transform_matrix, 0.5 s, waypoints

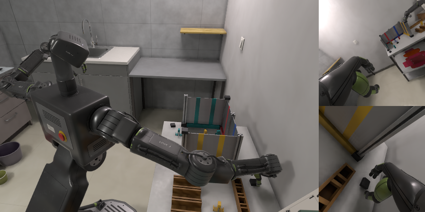R 434 -670 38, 11 -18 -98, 86 52 0, 47, tips 15 16 124, 24 78 125, 6 78 125, -10 40 66, -21 40 59. L 340 424 338, 22 -26 -94, -60 72 -35, 44, tips 15 -17 124, 23 -76 125, 6 -76 125, -10 -40 66, -21 -39 60. Base. Camera -341 -692 793, 70 51 -50, 59 -81 0
right matrix: -0.506 0.856 0.107 0.434 0.837 0.517 -0.178 -0.670 -0.208 0.000 -0.978 0.038; gripper: 0.047; thumb: 0.015 0.016 0.124; index: 0.024 0.078 0.125; middle: 0.006 0.078 0.125; ring: -0.010 0.040 0.066; little: -0.021 0.040 0.059
left matrix: -0.764 -0.604 0.225 0.340 -0.645 0.718 -0.262 0.424 -0.003 -0.345 -0.938 0.338; gripper: 0.044; thumb: 0.015 -0.017 0.124; index: 0.023 -0.076 0.125; middle: 0.006 -0.076 0.125; ring: -0.010 -0.040 0.066; little: -0.021 -0.039 0.060
base: 0.000 0.000 0.000

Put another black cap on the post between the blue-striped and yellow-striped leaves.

right matrix: -0.506 0.856 0.106 0.432 0.837 0.517 -0.178 -0.667 -0.207 -0.001 -0.978 0.018; gripper: 0.029; thumb: 0.015 0.024 0.124; index: 0.024 0.068 0.125; middle: 0.006 0.068 0.125; little: -0.021 0.040 0.060
left matrix: -0.764 -0.604 0.225 0.340 -0.645 0.718 -0.263 0.424 -0.002 -0.346 -0.938 0.337; gripper: 0.045; thumb: 0.015 -0.016 0.124; ring: -0.010 -0.040 0.065
base: 0.000 0.000 0.001
